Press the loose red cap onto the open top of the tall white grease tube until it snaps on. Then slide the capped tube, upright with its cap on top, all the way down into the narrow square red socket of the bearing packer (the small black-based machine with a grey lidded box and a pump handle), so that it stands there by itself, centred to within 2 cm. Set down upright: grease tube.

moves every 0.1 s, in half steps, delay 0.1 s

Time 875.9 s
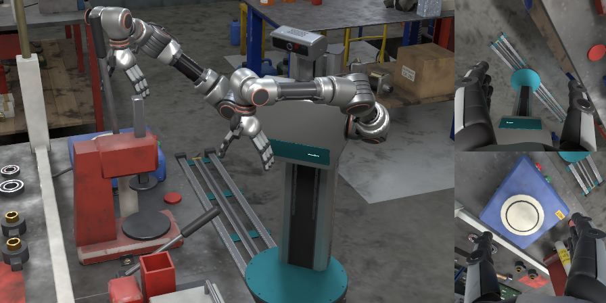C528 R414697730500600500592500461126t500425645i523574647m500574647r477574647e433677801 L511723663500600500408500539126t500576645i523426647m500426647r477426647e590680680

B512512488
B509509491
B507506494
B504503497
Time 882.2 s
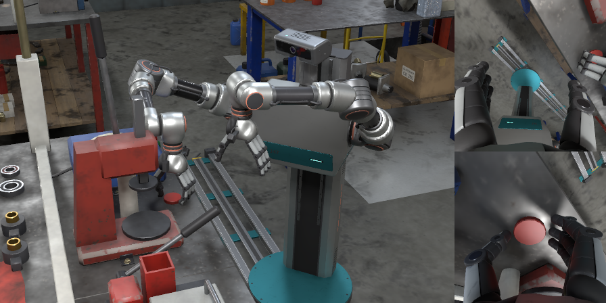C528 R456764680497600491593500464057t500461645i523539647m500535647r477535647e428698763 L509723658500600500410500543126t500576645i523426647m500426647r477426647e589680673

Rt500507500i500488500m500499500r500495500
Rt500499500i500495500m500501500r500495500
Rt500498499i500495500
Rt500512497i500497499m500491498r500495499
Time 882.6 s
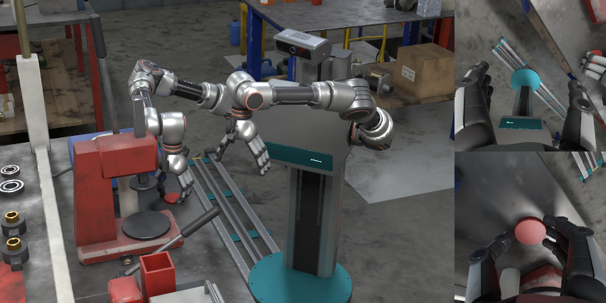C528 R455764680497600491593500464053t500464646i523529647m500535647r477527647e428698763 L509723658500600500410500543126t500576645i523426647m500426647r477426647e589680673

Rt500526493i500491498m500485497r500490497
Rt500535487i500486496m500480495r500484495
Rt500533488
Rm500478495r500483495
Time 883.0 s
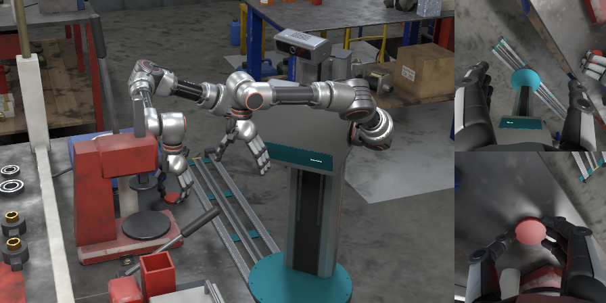C528 R455764680497600491593500464049t500468645i523525646m500534647r477526646e428698763 L509723658500600500410500543126t500576645i523426647m500426647r477426647e589680673

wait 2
R500500500 L500498500
R500496500e500494500 L500494500e500494500
R500488500e500486500 L500488500e500486500
R500480500e500478500 L500480500e500478500
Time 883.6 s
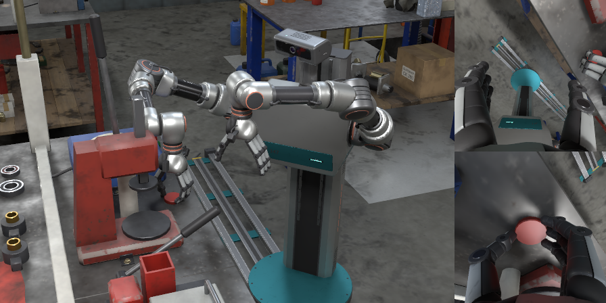C528 R455763680497600491593500464049t500468644i523525646m500534647r477526646e428696763 L509722658500600500410500543126t500576645i523426647m500426647r477426647e589679673

R500472500e500472500 L500472500e500472500
R500466500e500466500 L500466500e500466500
R500460500e500460500 L500460500e500462500
R500454500e500458500 L500454500e498458501
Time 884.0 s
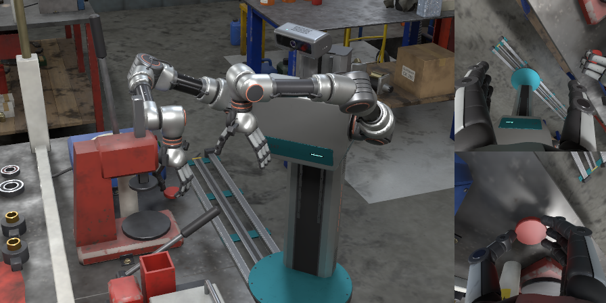C528 R455756680497600491593500464049t500468644i523525646m500534647r477526646e428689763 L509715658500600500410500543126t500576645i523426647m500426647r477426647e589671673

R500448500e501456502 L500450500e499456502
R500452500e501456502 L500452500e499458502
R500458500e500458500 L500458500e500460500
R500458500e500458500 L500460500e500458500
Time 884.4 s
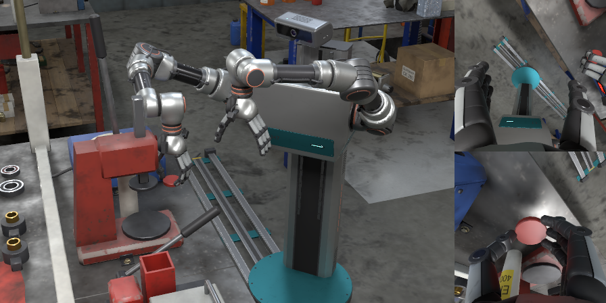C528 R455745680497600491593500464049t500468644i523525646m500534647r477526646e428679763 L509704658500600500410500543126t500576645i523426647m500426647r477426647e589662674

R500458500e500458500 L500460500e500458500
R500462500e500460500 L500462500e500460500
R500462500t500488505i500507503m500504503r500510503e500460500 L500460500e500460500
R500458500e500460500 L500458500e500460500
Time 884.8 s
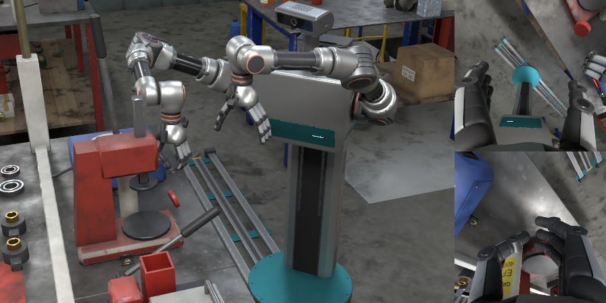C528 R455737680496600491593500464002t500495635i523515643m500514642r477511642e428670763 L509695658500600500410500543126t500576645i523426647m500426647r477426647e589653674

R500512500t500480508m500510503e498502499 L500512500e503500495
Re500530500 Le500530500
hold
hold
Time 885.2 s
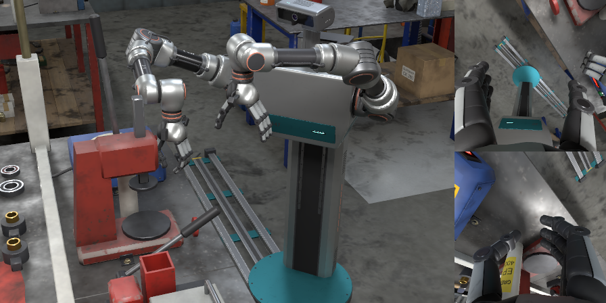C528 R455737680497600491593500464033t500474645i523525647m500525646r477525646e428672763 L509696658500600500410500543126t500576645i523426647m500426647r477426647e589655674

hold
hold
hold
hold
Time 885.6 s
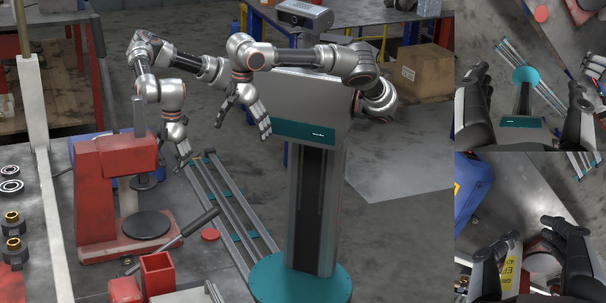C528 R455737680496600491593500464035t500473645i523525647m500526646r477525646e428672763 L509695658500600500410500543126t500576645i523426647m500426647r477426647e589654674

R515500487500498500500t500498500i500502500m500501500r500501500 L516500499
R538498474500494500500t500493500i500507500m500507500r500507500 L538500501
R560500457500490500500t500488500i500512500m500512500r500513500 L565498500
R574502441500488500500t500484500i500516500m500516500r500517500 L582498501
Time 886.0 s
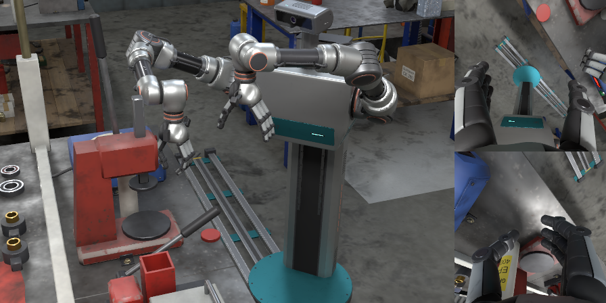C528 R461737676497600491594500467042t500470645i523529647m500529646r477529646e432671756 L514696658500600500410500543126t500576645i523426647m500426647r477426647e598652671

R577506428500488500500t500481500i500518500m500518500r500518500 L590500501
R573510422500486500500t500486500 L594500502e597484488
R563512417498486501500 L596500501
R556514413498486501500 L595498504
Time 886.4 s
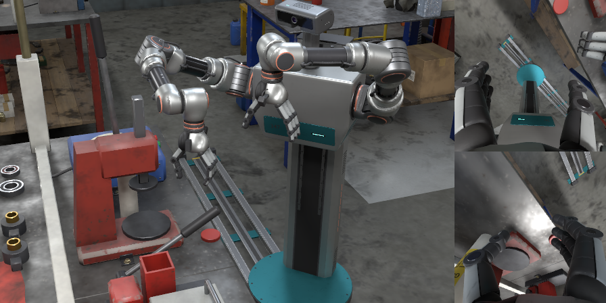C528 R477738660498600491597500477077t500452645i523547647m500547647r477547647e444672737 L534696658500600499410500543126t500576645i523426647m500426647r477426647e619649668

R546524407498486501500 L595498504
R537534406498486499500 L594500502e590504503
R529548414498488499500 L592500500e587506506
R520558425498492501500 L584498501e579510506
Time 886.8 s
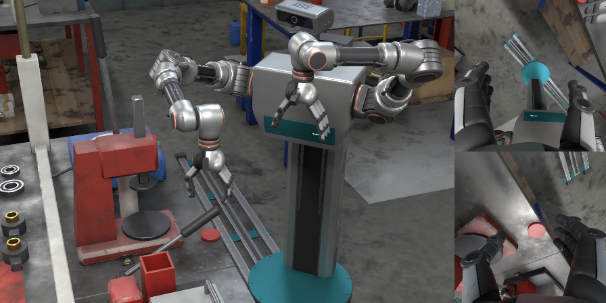C528 R487745640499600491599500487081t500450645i523549647m500549646r477549646e457681720 L555696659499600499410500543126t500576645i523426647m500426647r477426647e640650669

R508556448 L565498502
R500546471 L546500501
R496526487 L521500502
R497508497
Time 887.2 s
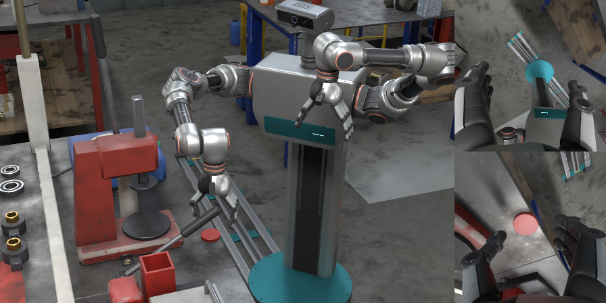C528 R489756630499600491599500489081t500450645i523549647m500549646r477549646e463689714 L568696660499600500410500543126t500576645i523426647m500426647r477426647e650652670

hold
hold
hold
R498504499
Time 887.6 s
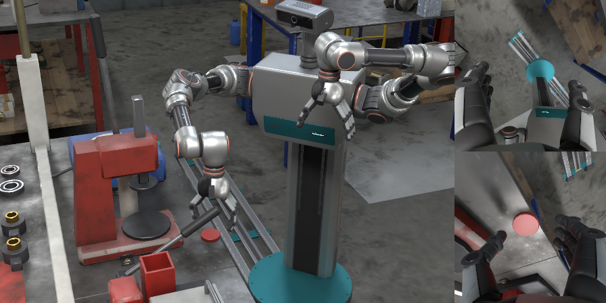C528 R489756630499600491599500489081t500450645i523549647m500549646r477549646e463689714 L568696660500600500410500543126t500576645i523426647m500426647r477426647e650652670

R496508499
R496510499
R496510499
R495510497
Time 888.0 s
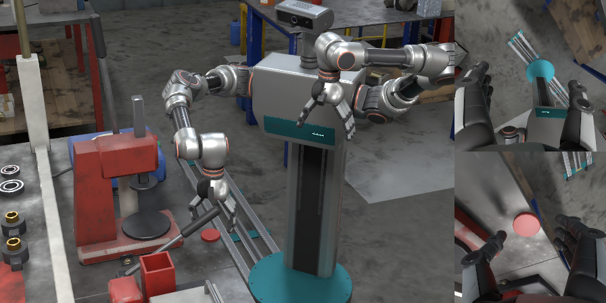C528 R488757630499600490599500489081t500450645i523549647m500549646r477549646e463690714 L568696660500600500410500543126t500576645i523426647m500426647r477426647e650652670

R495508497
R498508499
R496510499
R496510499
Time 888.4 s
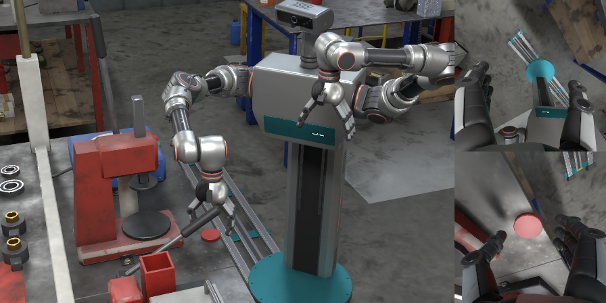C528 R488759630499600491599500489081t500450645i523549647m500549646r477549646e462691714 L568696660500600500410500543126t500576645i523426647m500426647r477426647e649652670

R498508499
R498510501
R500512500
R500510500
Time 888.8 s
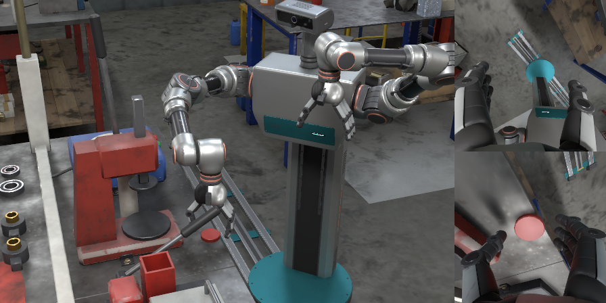C528 R487762630499600491599500489081t500450645i523549647m500549646r477549646e462692713 L568696660500600500410500543126t500576645i523426647m500426647r477426647e650652670

R500510500
R500510500
R500510500
R500510500
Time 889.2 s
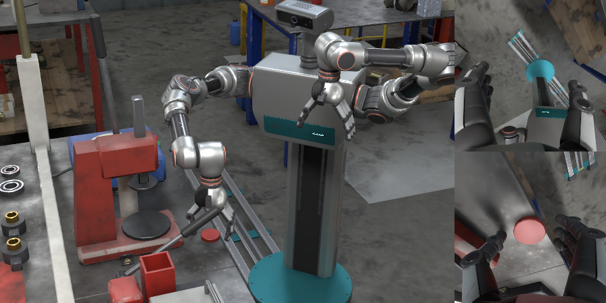C528 R487764629499600490599500489081t500450645i523549647m500549646r477549646e462693713 L568696660500600500410500543126t500576645i523426647m500426647r477426647e650652670

R500510500
R500512500
R498516501 L499500498
R498502499
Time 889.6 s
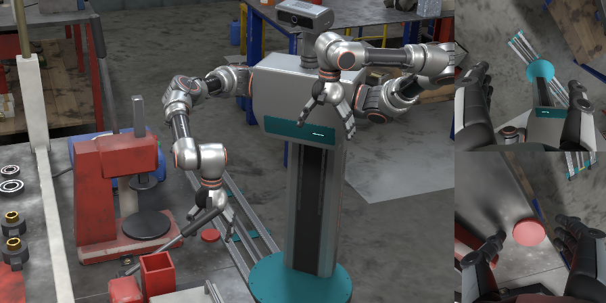C528 R487765629498599490599501489082t500449645i523549647m500549646r477549646e463694713 L568695660500600500410500543126t500576645i523426647m500426647r477426647e650652670

R498500499
hold
hold
hold
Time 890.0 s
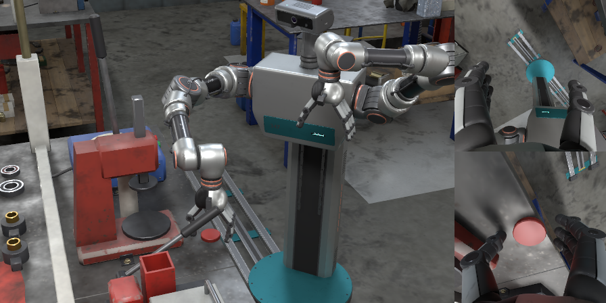C528 R487765629498600490599501489082t500449645i523549647m500549646r477549646e463694713 L568696660500600500410500543126t500576645i523426647m500426647r477426647e650652670

hold
Rt500505500i500498500m500497500r500497500
Rt500510500i500492500m500491500r500491500
Rt500513500i500489500m500488500r500488500
Ri500489500m500488500r500488500
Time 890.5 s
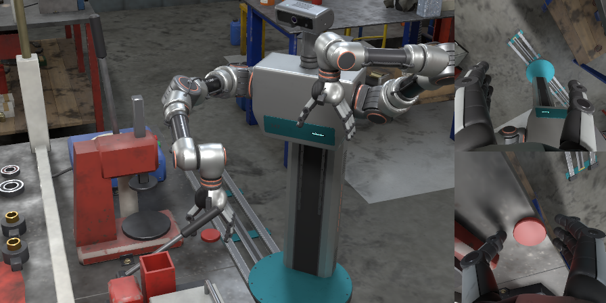C528 R487764629499600490599500489073t500453645i523544647m500544646r477544646e462693713 L568695660500600500410500543126t500576645i523426647m500426647r477426647e649652670

Ri500488500m500488500r500488500
Rt500510500i500488500m500488500r500488500
Rt500512500i500490500m500495500r500495500
Rt500501500m500501500r500495500
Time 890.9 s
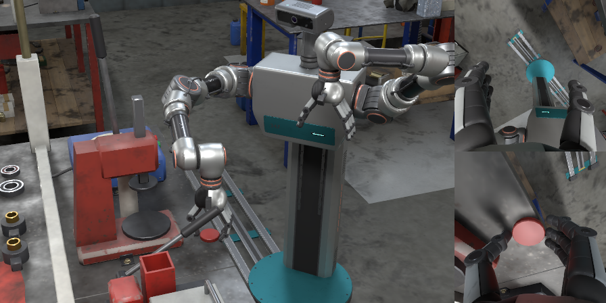C528 R487764629498600490599500489053t500460645i523530647m500531647r477529647e462693713 L568695660500600500410500543126t500576645i523426647m500426647r477426647e650652670

Rt500505499i500498499m500496499
Rt500516496i500493497m500487497r500492498
R500504500t500529492i500488496m500481496r500487496
Rt500532490i500487496m500479495r500486496
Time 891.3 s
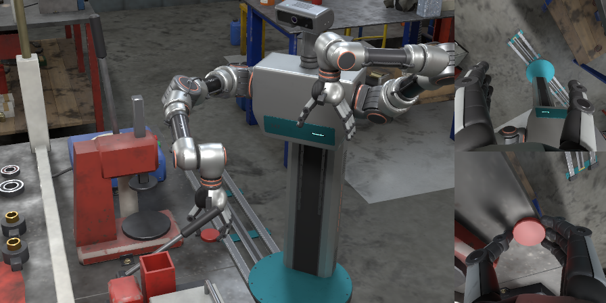C528 R487764629499600490599500489050t500464644i523523645m500532647r477525646e462693713 L568695660500600500410500543126t500576645i523426647m500426647r477426647e650652670

Rt500532490i500487497m500476494r500485496
Rr500485496
hold
Rm500476494
hold
R501500502
R501484504
R501464512
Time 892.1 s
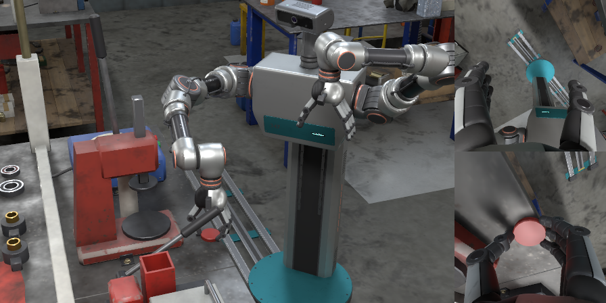C528 R487763630499600491599500489049t500465644i523523646m500532647r477524646e462693714 L568696660500600500410500543126t500576645i523426647m500426647r477426647e650652670

R497454540
R491456569
R482464589 L499500502
R476476597
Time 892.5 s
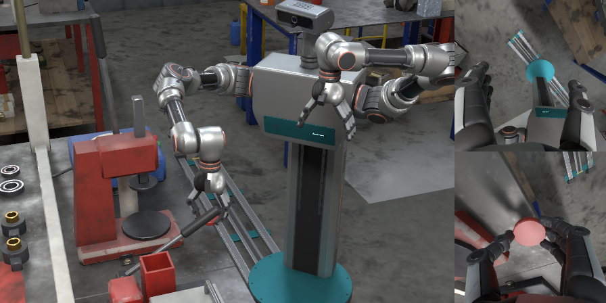C528 R485754643499599490599500489049t500465644i523523646m500532647r477524646e451683724 L568696660500600500410500543126t500576645i523426647m500426647r477426647e650652670

R468488599502498499500
R464494598
R452496591502496499500
R439496583502494499500
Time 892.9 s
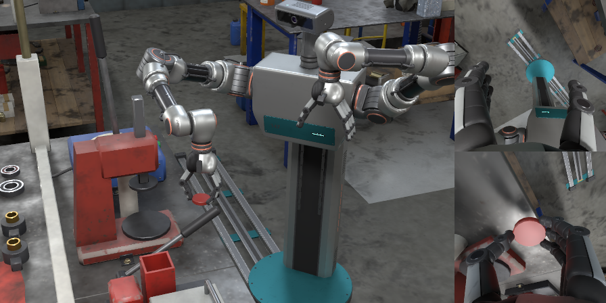C528 R476752664499599489600500491049t500465644i523523646m500532647r477524646e437678741 L568696660500600500410500543126t500576645i523426647m500426647r477426647e650652670

R427500569e450500579
R423500556504496499500
R435500540
R453502526502498499500
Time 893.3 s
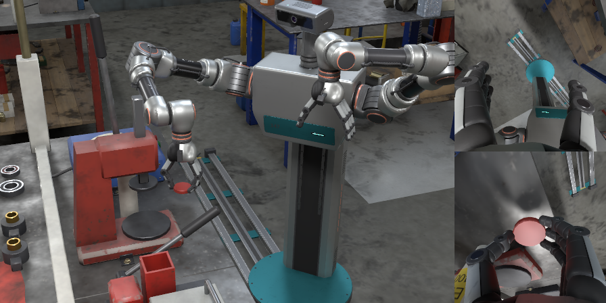C528 R461752676500599490600500494049t500465644i523523646m500532647r477524646e427680757 L568696660500600500410500543126t500576645i523426647m500426647r477426647e650652670

R475502514
hold
R500500500501500502500
hold
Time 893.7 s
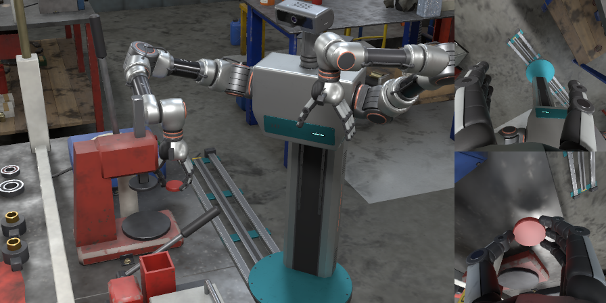C528 R458752678500600490600500495049t500465644i523523646m500532647r477524646e426681759 L568696660500600500410500543126t500576645i523426647m500426647r477426647e650652670

hold
R500494500 L500494500
R500486500e502484499 L500486500e500486500
R500476500i500487496r500486496e502472499 L500478500e500474500
